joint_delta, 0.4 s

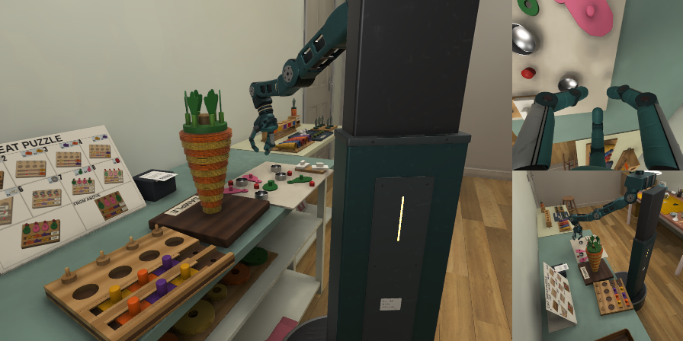R joints -31 51 33 -2 -110 -4, 537 267 863, 19 13 -97, 80 55 23, 35, tips 0 -26 152, 22 13 152, -23 13 153. Torso joints 720. Base. Camera -764 286 1185, 95 1 -30, 0 -100 -3

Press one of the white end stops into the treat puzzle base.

R558409672211494003499t500501500i500500500m500500500 B500500500
